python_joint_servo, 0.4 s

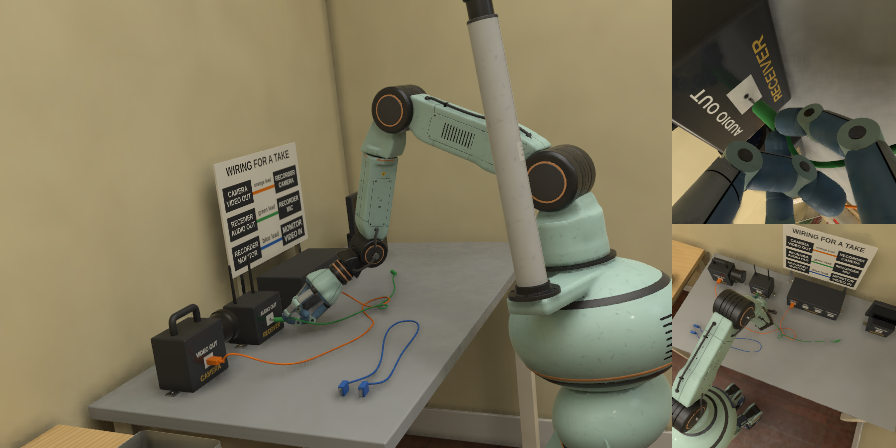R joints -11 52 105 122 48 78, 542 277 48, 42 74 -53, -89 24 -38, 14, tips 0 29 102, 8 -3 143, -8 0 143. Torso joints 280. Base. Camera -786 1227 587, 75 -64 -20, -66 -74 -12
arm.servo_j([-0.191, 0.905, 1.839, 2.125, 0.833, 1.362])
arm.gripper.move(0.014)
arm.move_thumb(0.000, 0.029, 0.102)
arm.move_index(0.008, -0.003, 0.143)
arm.move_middle(-0.008, 0.000, 0.143)
torso.move(0.280)
base.move(0.000, 0.000, 0.000)

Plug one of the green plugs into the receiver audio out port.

arm.servo_j([-0.188, 0.903, 1.841, 2.126, 0.835, 1.360])
arm.gripper.move(0.013)
arm.move_index(-0.006, -0.004, 0.135)
arm.move_middle(0.004, -0.005, 0.136)
